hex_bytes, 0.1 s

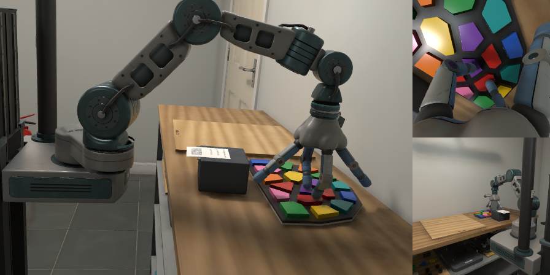R 264 320 849, 0 100 0, 11 0 -99, 37, tips 0 -28 158, 124 0 138, 0 28 158, -124 0 138. Base. Camera 359, 2 26 97, 100 -9 0

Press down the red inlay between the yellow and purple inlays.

800800800800800800C4D800800800800800800800800800800800800800800800
